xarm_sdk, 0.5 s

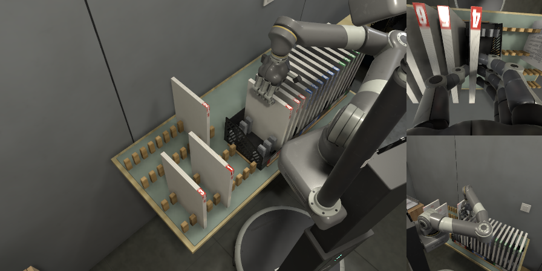R 411 36 316, -1 4 -100, -30 95 4, 11, tips 0 -20 175, 30 14 177, 0 14 178, -30 14 177. Base. Camera -269 612 1261, 53 -23 -82, -42 -91 -2
arm.set_servo_cartesian([411.0, 36.0, 316.2, 177.5, 0.2, -162.6])
arm.set_gripper_position(59)
arm.move_thumb(0.0, -20.1, 175.3)
arm.move_index(30.3, 13.8, 177.1)
arm.move_middle(0.0, 13.7, 177.7)
arm.move_ring(-30.3, 14.0, 177.3)
base.move(0.0, 0.0, 0.0)

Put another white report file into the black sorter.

arm.set_servo_cartesian([410.8, 36.7, 312.9, 177.1, 0.1, -162.5])
arm.set_gripper_position(103)
arm.move_thumb(0.0, -24.2, 175.3)
arm.move_index(30.3, 17.6, 177.3)
arm.move_middle(0.0, 17.5, 177.9)
arm.move_ring(-30.3, 17.8, 177.5)
